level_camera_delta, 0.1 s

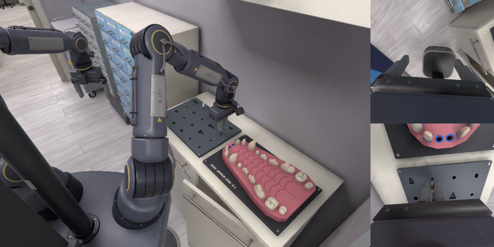R 130 624 668, 0 100 0, -81 0 -59, 9. L -406 500 761, 0 100 0, 99 0 -11, 110. Base. Camera 1454, -3 66 75, 100 4 0

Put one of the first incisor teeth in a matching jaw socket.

R500487499500492500491 L500500500500500500500 B500500500
